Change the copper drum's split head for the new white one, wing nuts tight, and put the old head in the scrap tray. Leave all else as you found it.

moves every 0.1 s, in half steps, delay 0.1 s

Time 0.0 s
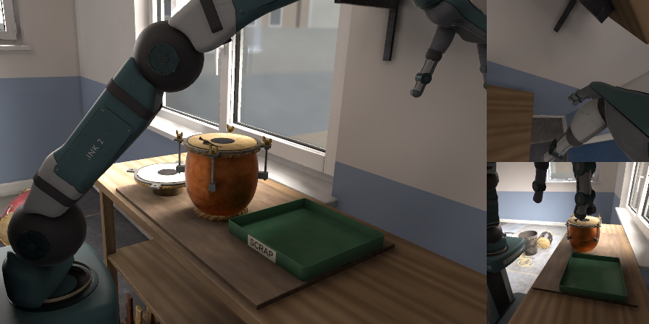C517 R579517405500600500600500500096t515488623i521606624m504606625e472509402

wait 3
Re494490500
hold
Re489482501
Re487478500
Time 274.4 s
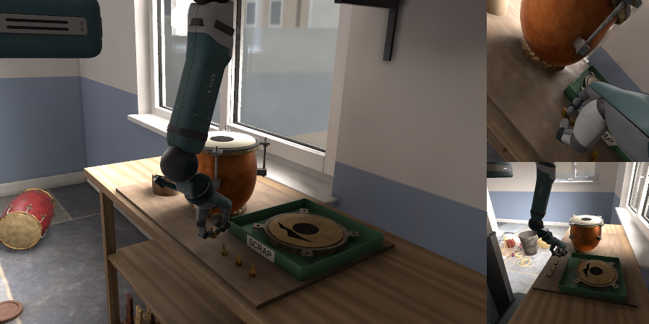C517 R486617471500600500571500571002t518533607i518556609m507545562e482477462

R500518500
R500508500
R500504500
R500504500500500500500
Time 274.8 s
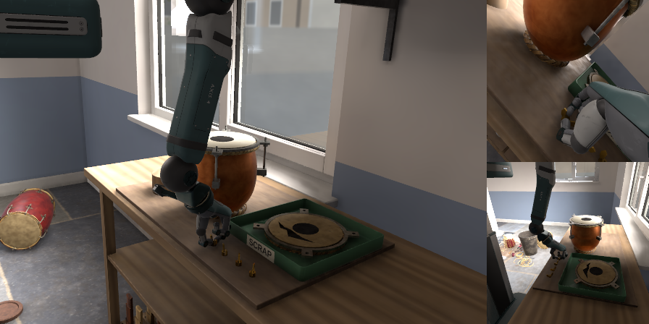C517 R486621471500600500571500571002t517533607i518556609m507545562e482482461

hold
hold
Rt499501499i501495498
Rt500500501i500499500
Rt500498500i500502500
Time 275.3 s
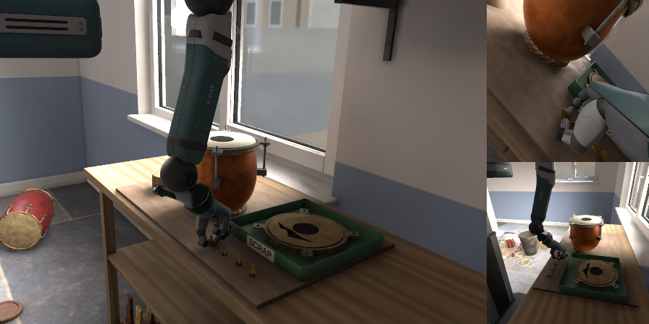C517 R486621471500600500571500571003t517533607i518556609m507545562e482482461

Rt500495501i499505500
Rt500491500i499512499m500499503
Rt500491500m500499507
Rt500499499i499506499m500498507
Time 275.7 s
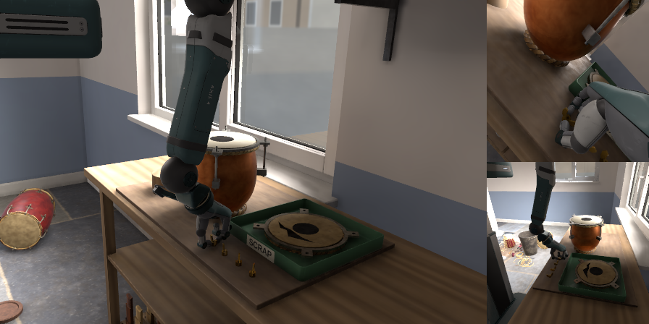C517 R486621471500600500571500571010t517528607i518562609m507544563e482482461

Ri500501499m500499507
Rm500500505
Ri500499500m500501504
hold
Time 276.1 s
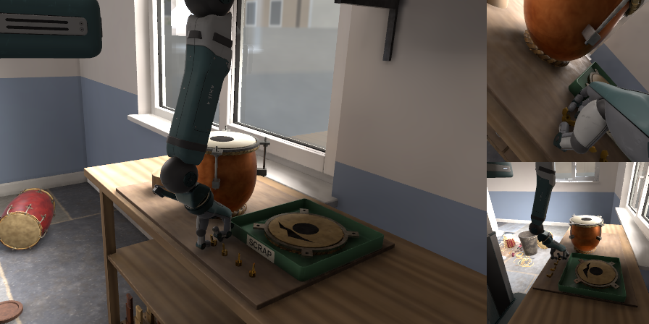C517 R486621471500600500571500571013t517527606i517567608m507543572e482482461

hold
R500494500
R500488500
R500474500
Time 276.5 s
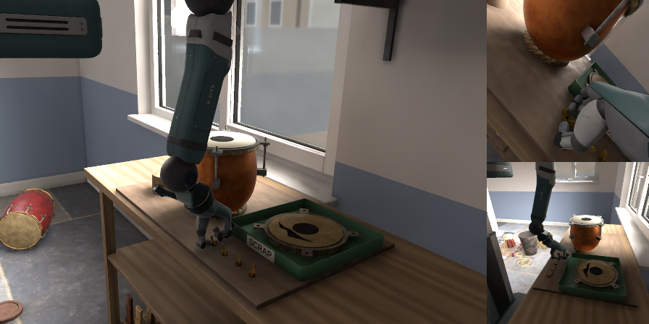C517 R486620471500600500571500571013t517527606i517567608m507544574e482482461

R500456500
R500436500
R500422500
R500434500
